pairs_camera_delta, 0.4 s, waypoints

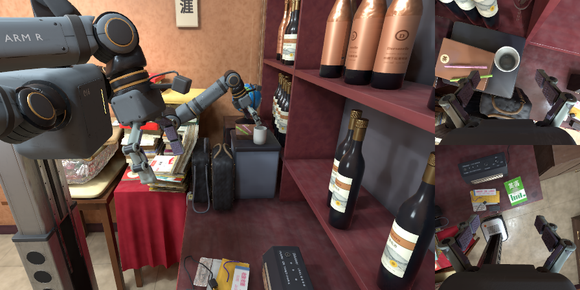R -92 40 459, 32 91 27, -28 36 -89, 106. L 171 -111 1173, 48 75 46, 28 37 -89, 106. Camera 764, 0 -92 -39

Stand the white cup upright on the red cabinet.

R: position x=+0 y=+0 z=+0 | L: position x=+36 y=+57 z=+37 rotation rx=+0.0 ry=-0.1 rz=+0.2 grip=-22
